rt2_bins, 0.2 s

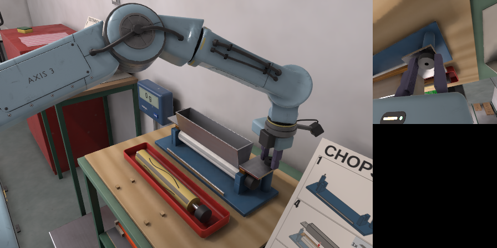R 718 -183 118, 0 0 -100, -25 -97 0, 29. Base. Camera 213 -495 533, 53 69 -49, 79 -61 1

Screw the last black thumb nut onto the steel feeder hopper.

0 132 126 128 128 128 187 115 128 128 128
